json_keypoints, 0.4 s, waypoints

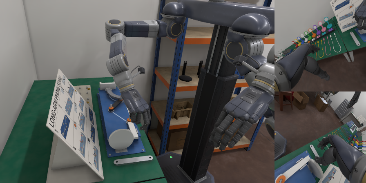R 440 105 146, -2 -1 -100, -24 97 0, 36, tips 15 21 125, 24 72 126, 6 72 126, -10 40 66, -21 39 60. L 337 398 279, 0 0 -100, -100 0 0, 96, tips 15 12 123, 21 -106 124, 4 -106 125, -13 -107 122, -28 -104 102. Base. Camera 781 628 613, -47 -75 -47, -87 50 6
{"right": {"points": [442.3, 105.8, 266.2, 447.0, 77.6, 146.3, 433.7, 132.1, 146.1], "thumb": [15.0, 21.2, 124.8], "index": [23.9, 71.9, 125.8], "middle": [6.0, 72.5, 125.8], "ring": [-9.6, 40.2, 66.1], "little": [-21.4, 39.4, 59.7]}, "left": {"points": [337.6, 398.2, 398.7, 279.3, 398.3, 278.8, 395.3, 398.6, 278.6], "thumb": [15.1, 12.0, 123.1], "index": [21.1, -105.7, 124.2], "middle": [4.0, -106.2, 125.3], "ring": [-12.5, -106.9, 121.5], "little": [-28.1, -104.4, 102.2]}, "base": [0.0, 0.0, 0.000]}

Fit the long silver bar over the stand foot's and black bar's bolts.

{"right": {"points": [478.8, 150.8, 186.3, 472.3, 123.3, 66.4, 484.5, 177.7, 66.2], "thumb": [15.1, 21.0, 124.8], "index": [23.9, 72.0, 125.8], "middle": [6.0, 72.5, 125.7], "ring": [-9.6, 40.6, 65.6], "little": [-21.3, 39.4, 59.8]}, "left": {"points": [337.8, 398.1, 398.8, 279.4, 398.3, 279.0, 395.4, 398.5, 278.7]}, "base": [0.2, -0.1, 0.000]}
